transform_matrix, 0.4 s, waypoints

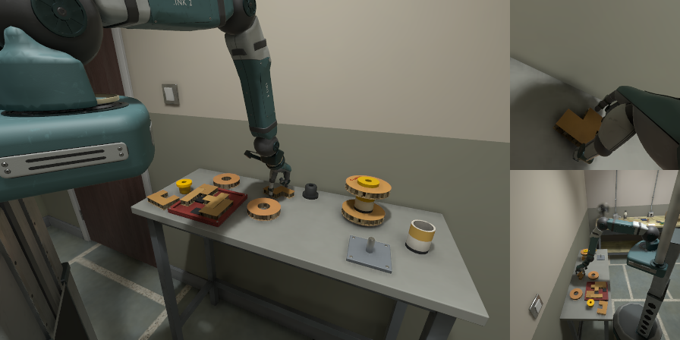R 589 248 25, -3 9 -100, 96 28 0, 53, tips 15 0 124, 15 93 126, 6 43 74. Base. Camera 113 -414 439, 45 81 -38, 87 -49 -1
matrix: -0.275 0.961 -0.027 0.589 0.957 0.277 0.090 0.248 0.094 -0.001 -0.996 0.025; gripper: 0.053; thumb: 0.015 0.000 0.124; index: 0.015 0.093 0.126; middle: 0.006 0.043 0.074
base: 0.000 0.000 0.000

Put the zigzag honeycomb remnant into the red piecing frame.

matrix: -0.274 0.961 -0.025 0.588 0.957 0.275 0.088 0.248 0.092 0.000 -0.996 0.022; gripper: 0.041; thumb: 0.015 0.008 0.124; index: 0.015 0.086 0.126
